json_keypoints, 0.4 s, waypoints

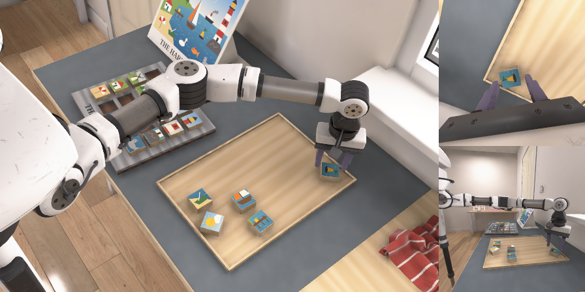R 831 -252 57, -1 0 -100, -58 81 1, 55. Base. Camera 100 -552 982, 47 44 -76, 71 -71 3
{"arm": {"points": [832.3, -252.1, 177.2, 853.2, -282.2, 57.0, 809.6, -221.1, 57.5]}, "base": [0.0, 0.0, 0.000]}

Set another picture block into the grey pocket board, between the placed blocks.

{"arm": {"points": [836.1, -253.7, 149.8, 857.1, -283.7, 29.5, 813.5, -222.7, 30.0]}}
